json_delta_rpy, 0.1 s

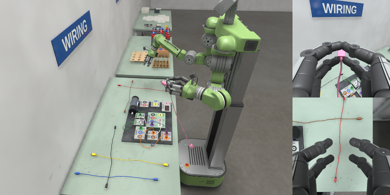R 565 -338 1070, 41 0 -91, 0 -100 0, 30, tips 18 -23 147, 18 23 146, -18 23 147, -18 -23 147. L 392 497 1395, 84 -53 -3, -53 -85 0, 0, tips 18 6 141, 18 -4 142, -18 -10 147, -18 11 147. Base. Camera 431 1349 1925, 7 -80 -59, -100 -8 0

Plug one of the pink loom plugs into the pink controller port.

{"right": {"position": {"x": -0.5, "y": -0.3, "z": 0.2}, "rotation": {"roll": 0.0, "pitch": -0.1, "yaw": 0.0}}, "left": {"position": {"x": -0.7, "y": -0.4, "z": 0.3}, "thumb": {"thumb_x": 0.0, "thumb_y": 5.9, "thumb_z": 3.3}, "index": {"index_x": 0.0, "index_y": -9.8, "index_z": 5.1}, "middle": {"middle_x": 0.0, "middle_y": -11.0, "middle_z": 6.0}, "ring": {"ring_x": 0.0, "ring_y": 10.0, "ring_z": 6.0}}, "base": {"forward": -12.9, "left": -6.7, "turn_left": 0.0}}
